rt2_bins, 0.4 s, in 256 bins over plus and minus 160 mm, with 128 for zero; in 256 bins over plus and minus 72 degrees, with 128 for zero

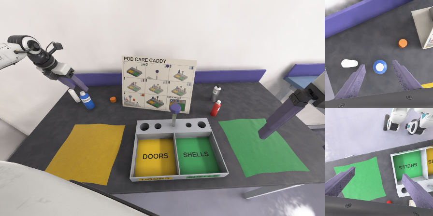R 379 -240 279, 0 0 -100, 0 100 0, 128. L 507 624 151, 34 3 -94, 9 -100 0, 74. Base. Head 18 46. Camera 147 25 537, 66 21 -72, 31 -95 0

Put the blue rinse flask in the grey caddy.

0 128 128 128 128 128 128 0 129 128 106 128 128 129 108 128 128 128 128 128
